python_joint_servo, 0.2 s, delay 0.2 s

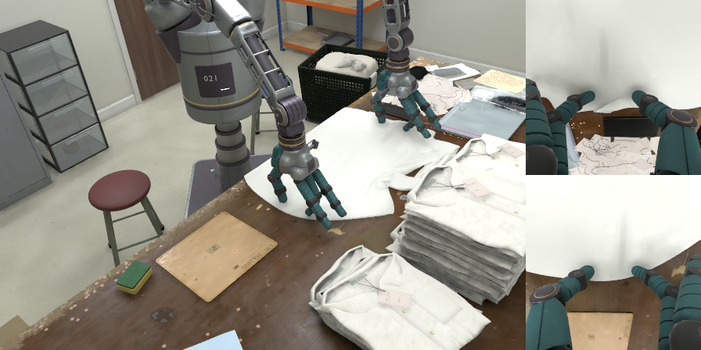R joints -35 95 -20 45 3 51 -14, 744 276 789, 1 -1 -100, 69 72 0, 83, tips 0 -58 232, 37 160 211, 0 54 234, -37 160 211. L joints 59 43 -7 107 -20 12 1, 295 708 789, 0 0 -100, -70 -71 0, 82, tips 0 57 231, 37 -161 209, 0 -54 234, -37 -164 207. Torso joints 228. Camera 1999 247 1851, -80 -4 -60, 2 99 -10
right.servo_j([-0.618, 1.663, -0.348, 0.787, 0.059, 0.890, -0.238])
right.gripper.move(0.083)
right.move_thumb(0.000, -0.058, 0.232)
right.move_index(0.037, 0.160, 0.211)
right.move_middle(0.000, 0.054, 0.234)
right.move_ring(-0.037, 0.160, 0.211)
left.servo_j([1.032, 0.758, -0.125, 1.871, -0.344, 0.206, 0.012])
left.gripper.move(0.082)
left.move_thumb(0.000, 0.057, 0.231)
left.move_index(0.037, -0.161, 0.209)
left.move_middle(0.000, -0.054, 0.234)
left.move_ring(-0.037, -0.164, 0.207)
torso.move(0.228)

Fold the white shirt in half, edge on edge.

right.servo_j([-0.615, 1.663, -0.346, 0.798, 0.060, 0.872, -0.242])
right.gripper.move(0.065)
right.move_thumb(0.000, -0.053, 0.232)
right.move_index(0.037, 0.165, 0.207)
right.move_middle(0.000, 0.050, 0.235)
right.move_ring(-0.037, 0.165, 0.207)
left.servo_j([1.033, 0.766, -0.125, 1.867, -0.344, 0.205, 0.012])
left.gripper.move(0.064)
left.move_thumb(0.000, 0.052, 0.232)
left.move_index(0.037, -0.164, 0.206)
left.move_middle(0.000, -0.050, 0.235)
left.move_ring(-0.037, -0.164, 0.206)
torso.move(0.227)
